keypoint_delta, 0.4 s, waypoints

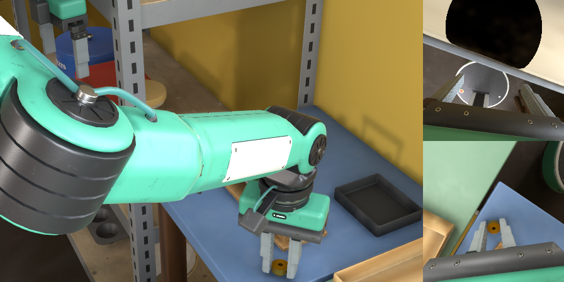R 97 648 677, 1 100 0, -94 1 34, 24. L -253 509 1043, 0 100 0, 62 0 -78, 110. Base. Camera 666, 0 55 84, 100 0 0

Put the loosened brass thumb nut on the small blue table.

R499501500512501496489501504 L500500500500500500500500500 B500500500
